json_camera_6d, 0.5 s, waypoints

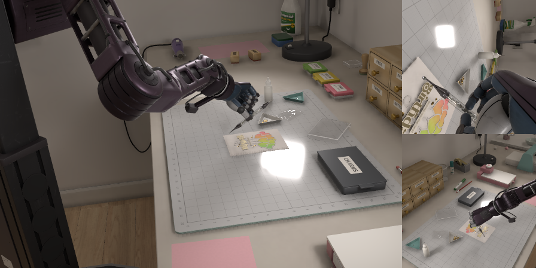R 129 -40 1143, 69 71 17, 19 -40 89, 1, tips 15 28 90, 16 48 92, 5 36 59, -8 34 53, -18 34 48. Camera 544, -8 -89 -44
{"arm": {"position": [0.129, -0.040, 1.143], "rotation": [-0.701, 0.581, 0.414, 0.192, -0.405, 0.894], "gripper": 0.001, "thumb": [0.015, 0.028, 0.090], "index": [0.016, 0.048, 0.092], "middle": [0.005, 0.036, 0.059], "ring": [-0.008, 0.034, 0.053], "little": [-0.018, 0.034, 0.048]}}

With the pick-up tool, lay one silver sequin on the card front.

{"arm": {"position": [0.129, -0.033, 1.147], "rotation": [-0.701, 0.581, 0.413, 0.192, -0.404, 0.894], "gripper": 0.000, "thumb": [0.015, 0.030, 0.090], "index": [0.016, 0.047, 0.092], "middle": [0.005, 0.036, 0.060], "ring": [-0.008, 0.034, 0.053], "little": [-0.017, 0.034, 0.048]}}
